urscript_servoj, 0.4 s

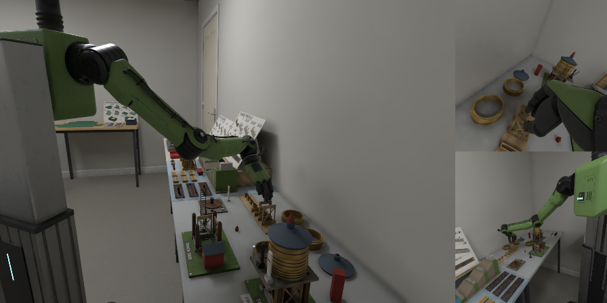R joints 17 41 60 -101 128, 365 -616 108, 5 -20 -98, -82 -57 7, 15, tips 15 32 124, 23 62 125, 6 62 125, -10 40 66. Torso joints 830. Base. Camera -533 -759 524, 91 31 -26, 33 -94 3
servoj([0.3012, 0.7236, 1.0494, -1.7559, 2.2303])
rq_move(215)
set_thumb([0.015, 0.032, 0.124])
set_index([0.023, 0.062, 0.125])
set_middle([0.006, 0.062, 0.125])
set_ring([-0.010, 0.040, 0.066])
set_torso([0.830])
set_base([0.000, 0.000, 0.0000])

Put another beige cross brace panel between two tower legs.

servoj([0.2999, 0.7168, 1.0330, -1.7308, 2.2332])
set_base([0.000, 0.000, -0.0001])
